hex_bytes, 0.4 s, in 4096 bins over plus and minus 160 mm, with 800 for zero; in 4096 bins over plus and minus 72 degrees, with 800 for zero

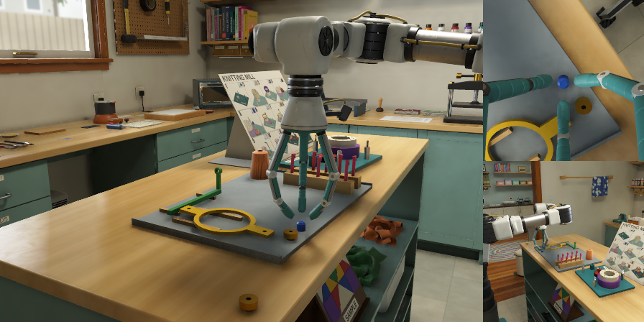R 106 265 746, 0 100 0, -15 0 -99, 30, tips 0 -22 200, 18 11 200, -19 11 200. Camera 311, 0 23 97, 100 1 0

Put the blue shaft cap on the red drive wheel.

8077FC924800800801D43800800800800800800800800800
